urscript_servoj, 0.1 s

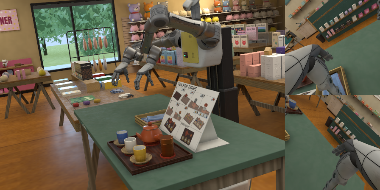R joints 49 72 -60 134 42 -64 61, 570 -226 223, 1 0 -100, 94 33 1, 104, tips 9 -10 133, 25 112 135, 7 112 135, -11 113 132. L joints 110 33 -106 118 -116 73 -53, 499 24 222, 0 0 -100, -98 -20 0, 104, tips 9 10 133, 24 -108 136, 6 -112 136, -12 -113 132. Torso joints 790. Base. Camera 1191 1855 593, -34 -92 -21, -92 37 -11
servoj([0.8530, 1.2495, -1.0545, 2.3392, 0.7386, -1.1211, 1.0666]) # right
rq_move(0) # right
set_thumb([0.009, -0.010, 0.133]) # right
set_index([0.025, 0.112, 0.135]) # right
set_middle([0.007, 0.112, 0.135]) # right
set_ring([-0.011, 0.113, 0.132]) # right
servoj([1.9271, 0.5698, -1.8555, 2.0628, -2.0210, 1.2787, -0.9220]) # left
rq_move(0) # left
set_thumb([0.009, 0.010, 0.133]) # left
set_index([0.024, -0.108, 0.136]) # left
set_middle([0.006, -0.112, 0.136]) # left
set_ring([-0.012, -0.113, 0.132]) # left
set_torso([0.790])
set_base([0.000, 0.000, 0.0000])

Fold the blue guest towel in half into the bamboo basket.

halt
